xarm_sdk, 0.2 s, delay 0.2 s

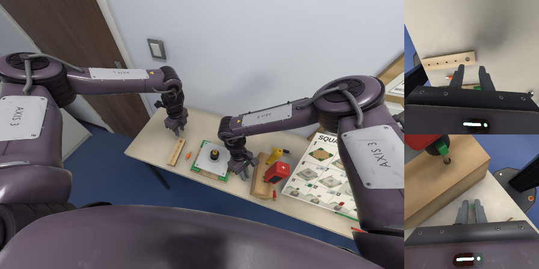R 361 -150 20, -37 -39 -84, -73 69 0, 12. L 514 189 99, 0 0 -100, 93 -37 0, 30. Base. Camera 129 13 640, 58 9 -81, 16 -99 0
right.set_servo_cartesian([361.0, -150.2, 20.2, -179.7, -32.4, -133.7])
right.set_gripper_position(96)
left.set_servo_cartesian([513.7, 189.2, 99.4, -179.9, 0.1, 68.5])
left.set_gripper_position(235)
base.move(0.0, 0.0, 0.0)

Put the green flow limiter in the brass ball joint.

right.set_servo_cartesian([365.4, -149.9, 40.0, -179.8, -32.5, -122.7])
right.set_gripper_position(70)
left.set_servo_cartesian([513.6, 189.0, 99.5, -179.9, 0.1, 68.5])
base.move(0.1, 0.1, 0.0)
